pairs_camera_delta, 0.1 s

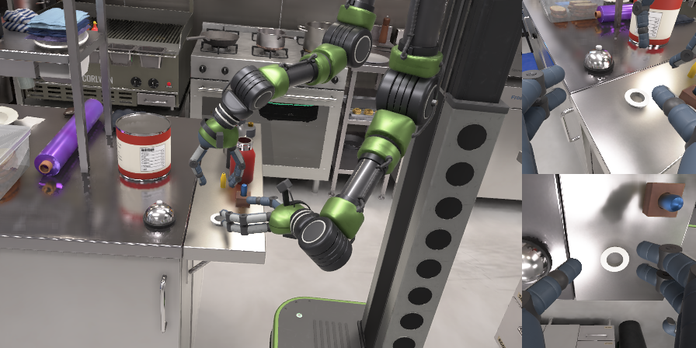R -102 12 1128, -6 89 46, 99 -1 15, 51, tips 0 -35 145, 12 34 146, -12 34 146. L -43 75 1015, -86 -11 50, 50 -33 80, 81, tips 0 50 146, 12 -48 147, -12 -48 147. Base. Camera 652, 9 -87 -48

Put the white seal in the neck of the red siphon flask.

R: position x=+10 y=+29 z=-21 rotation rx=+1.9 ry=-7.9 rz=-3.0 grip=+1 thumb thumb_x=+0 thumb_y=+0 thumb_z=+0 index index_x=+0 index_y=+0 index_z=+0 middle middle_x=+0 middle_y=+0 middle_z=+0 | L: position x=+8 y=-10 z=+9 rotation rx=+2.6 ry=-1.0 rz=+0.2 grip=+1 thumb thumb_x=+0 thumb_y=+0 thumb_z=+0 index index_x=+0 index_y=+0 index_z=+0 middle middle_x=+0 middle_y=+0 middle_z=+0 | base forward=+0 left=+0 turn_left=+0.0
